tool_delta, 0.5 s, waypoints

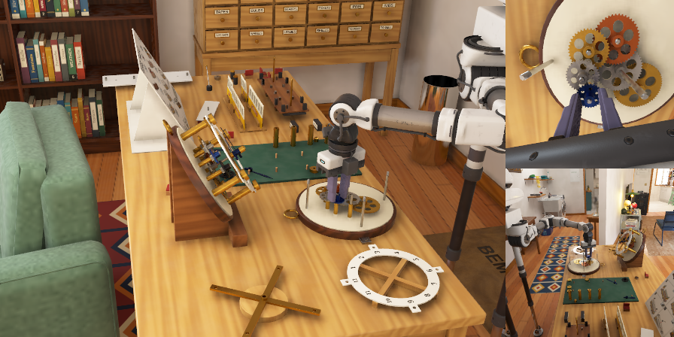R 222 772 1300, 0 100 1, 85 0 52, 25. Base. Camera 848, 1 48 88, 100 -2 0

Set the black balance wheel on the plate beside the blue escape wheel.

R578495475500500512500 B500500500
